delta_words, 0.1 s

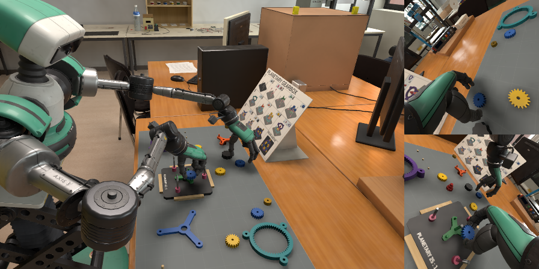R -27 577 767, 0 100 0, 80 0 61, 28, tips 15 22 124, 24 66 125, 7 65 126, -10 43 56, -22 42 51. L 161 595 899, 0 100 0, -87 0 50, 60, tips 15 -9 124, 24 -85 125, 6 -85 126, -10 -41 66, -22 -39 60. Base. Camera 1377, 1 49 87, 100 -2 0

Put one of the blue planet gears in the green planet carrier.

R right 1 down 5 away 1 tipnear 1 ccw 1 tipright 1 close 14t501510498i499496499m500494498r500500500l500500500 L right 0 open 1t500500499i499500500m500500500r500500500l500500500 B500500500
